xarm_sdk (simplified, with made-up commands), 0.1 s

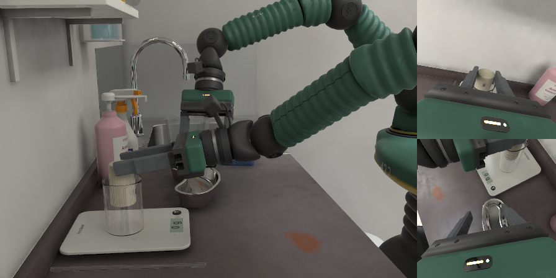R 612 23 110, 8 45 -89, 98 -18 0, 80. L 750 174 142, 98 0 -18, 0 -100 0, 45. Camera 594 886 359, 1 -97 -24, -100 -1 -1
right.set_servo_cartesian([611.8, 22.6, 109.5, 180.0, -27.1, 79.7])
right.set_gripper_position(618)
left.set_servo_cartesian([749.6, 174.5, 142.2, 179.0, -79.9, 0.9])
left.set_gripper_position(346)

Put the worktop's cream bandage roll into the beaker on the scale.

right.set_servo_cartesian([611.5, 22.6, 109.3, 180.0, -27.1, 79.8])
left.set_servo_cartesian([748.9, 174.5, 129.8, 179.1, -79.9, 0.8])
left.set_gripper_position(285)
